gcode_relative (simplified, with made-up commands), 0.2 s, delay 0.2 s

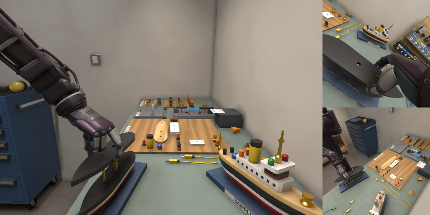R 186 -552 140, 2 0 -100, 40 -91 1, 53, tips 12 8 105, 20 74 106, 5 74 105, -9 36 47, -18 35 43. Base. Camera -47 -904 357, 77 59 -26, 61 -80 -1

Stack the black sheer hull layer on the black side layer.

G91 G1 X-0.1 Y0.1 Z-20.2 A0.4 B-0.3 C-0.1 S38.6
